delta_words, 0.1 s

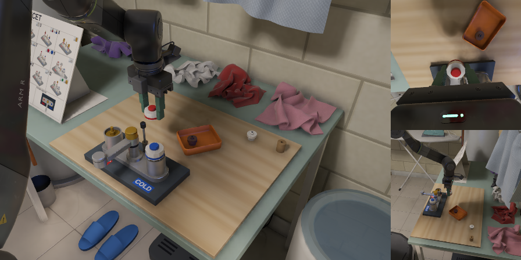R -109 489 711, 0 100 0, 79 0 -61, 43. Base. Camera 619, 0 61 79, 100 -1 0

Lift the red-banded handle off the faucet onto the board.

R right 17 down 44 away 7 tipaway 0 close 16 B500500500
